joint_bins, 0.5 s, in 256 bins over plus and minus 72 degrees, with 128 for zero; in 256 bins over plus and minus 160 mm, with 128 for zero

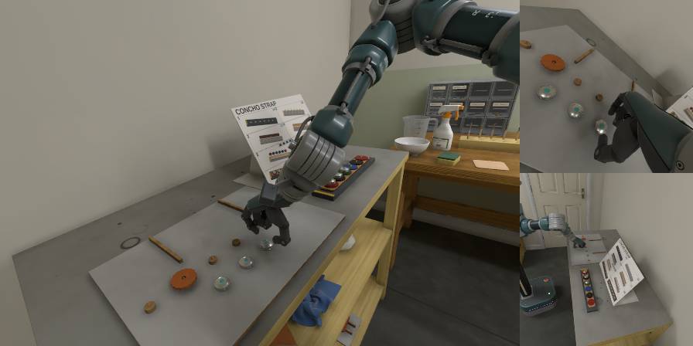R joints -59 138 33 125 43 -55 113, 496 -171 28, 1 0 -100, 98 -20 1, 24, tips 17 19 107, 16 74 107, 6 43 74, -10 40 65, -21 39 59. Torso joints 653. Base. Camera 283 194 352, 47 -80 -37, -88 -47 -9

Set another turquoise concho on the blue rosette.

123 129 129 126 124 127 131 65 128 128 128 128 128 128 128 128 128 128 128 129 128 128 128 128 128 128 128
